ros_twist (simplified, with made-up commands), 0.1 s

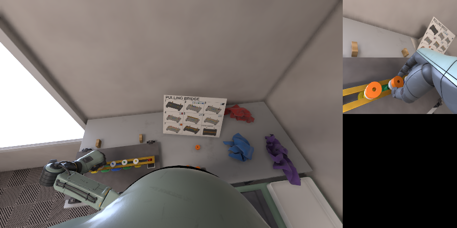R 288 460 134, 1 0 -100, 90 -44 0, 18, tips 19 31 148, 20 82 150, 9 54 75, -13 52 68. Base. Head 10 53. Camera 103 13 948, 60 10 -80, 17 -98 0

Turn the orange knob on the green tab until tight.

twist: {linear: {x: 0.000, y: 0.000, z: 0.000}, angular: {x: 0.01, y: 0.07, z: 0.17}}
gripper: {position: 0.023}
thumb: {thumb_x: 0.003, thumb_y: -0.014, thumb_z: 0.000}
index: {index_x: 0.001, index_y: 0.013, index_z: 0.003}
middle: {middle_x: 0.000, middle_y: 0.000, middle_z: 0.000}
ring: {ring_x: 0.000, ring_y: 0.000, ring_z: 0.000}
cmd_vel: {linear: {x: 0.000, y: 0.000}, angular: {z: 0.00}}
head: {pan: 0.00, tilt: 0.00}
